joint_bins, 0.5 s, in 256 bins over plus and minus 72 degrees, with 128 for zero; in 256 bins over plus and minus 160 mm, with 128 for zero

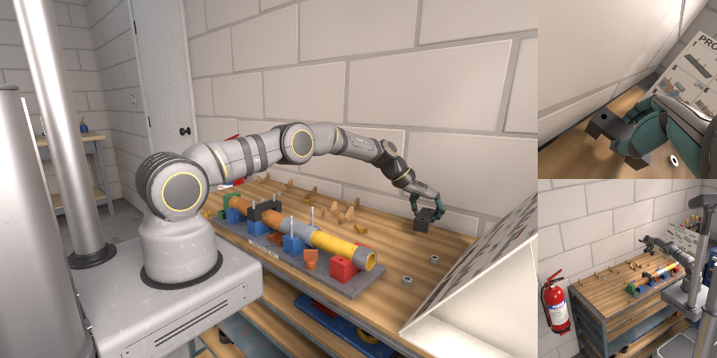R joints 7 74 -10 34 -32 51 94, 696 -201 71, 26 -1 -97, 16 -99 5, 31, tips 13 17 104, 17 60 106, 3 60 105. Torso joints 575. Base. Camera -129 -468 411, 63 72 -28, 74 -67 -4

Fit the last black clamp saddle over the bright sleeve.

123 96 124 173 123 118 136 49 128 128 128 128 128 128 128 128 128 128 128 128 128
